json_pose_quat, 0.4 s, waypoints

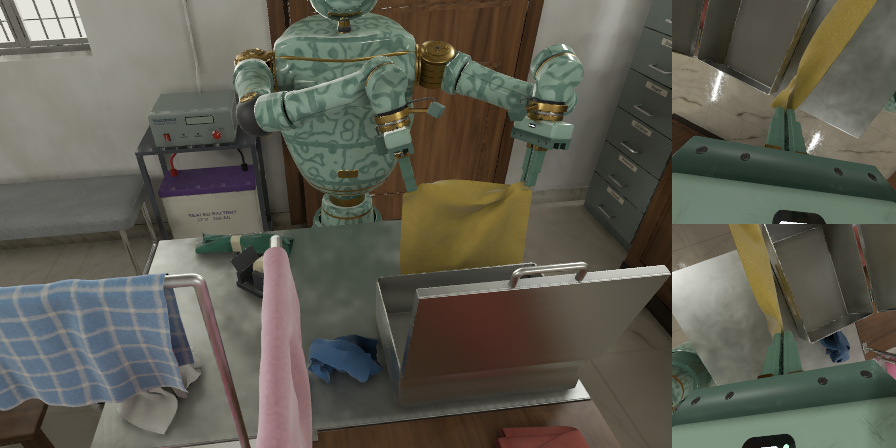R 539 111 279, 27 27 -92, 96 -10 25, 2. L 539 349 281, 25 -13 -96, -94 -29 -20, 2. Base. Camera 1332 -43 769, -81 0 -59, 2 100 -3
{"right": {"position": [0.539, 0.111, 0.279], "rotation": [0.005, -0.717, -0.669, -0.195], "gripper": 0.002}, "left": {"position": [0.539, 0.349, 0.281], "rotation": [0.022, -0.792, 0.594, -0.138], "gripper": 0.002}, "base": [0.000, 0.000, 0.000]}

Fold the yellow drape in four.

{"right": {"position": [0.547, 0.137, 0.272], "rotation": [0.003, -0.717, -0.669, -0.198], "gripper": 0.003}, "left": {"position": [0.549, 0.374, 0.273], "rotation": [0.023, -0.792, 0.594, -0.139], "gripper": 0.003}}
